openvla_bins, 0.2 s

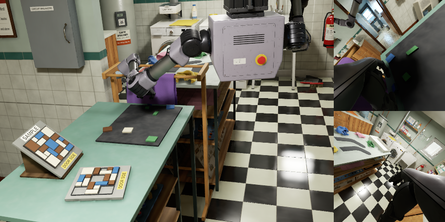R 752 -528 2089, 7 92 39, -1 -39 92, 96, tips 15 -12 123, 26 105 124, 5 106 125, -16 106 122, -40 102 103. L -118 -71 2071, 10 88 47, -97 -2 24, 23, tips 16 -20 109, 23 -73 110, 5 -44 74, -11 -40 66, -27 -38 59. Base. Camera 783, -7 -92 -39

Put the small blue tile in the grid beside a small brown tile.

128 128 128 128 128 128 255 128 128 128 128 128 128 128 128 128 128 128 128 128 128 128 139 135 141 129 123 126 62 128 128 128 128 128 128 128 128 128 128 128 128 128 128 128 128 128 128
